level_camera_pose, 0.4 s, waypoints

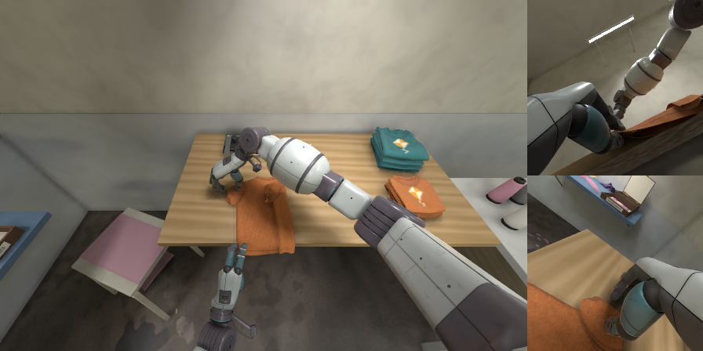R -139 642 509, 1 100 0, -100 1 -9, 36, tips 21 30 153, 30 86 154, 6 86 155. L -77 666 273, 14 18 98, -2 98 -17, 0, tips 22 -45 154, 32 -63 155, 6 -57 153. Base. Head 0 48. Camera 672, 0 74 67, 100 0 0
R465661377501600500400501491036t500500500i500500500m500500500 L481666318514518598498598483000t500500500i500500500m500500500 B500500500 E500500

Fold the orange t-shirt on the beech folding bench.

R465663377 Lt503468487i496522490m501506497
